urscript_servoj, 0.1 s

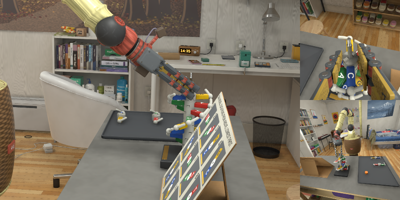R joints 11 -18 89 61 97 23 65, 731 -27 223, 78 24 -59, 29 -96 0, 30. Torso joints 295. Camera 696 -1428 527, -5 97 -24, 100 6 3
servoj([0.1926, -0.3149, 1.5504, 1.0684, 1.6940, 0.3962, 1.1366])
rq_move(196)
set_torso([0.295])

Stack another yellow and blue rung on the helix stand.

servoj([0.1927, -0.3119, 1.5552, 1.0645, 1.6972, 0.3964, 1.1324])
rq_move(169)
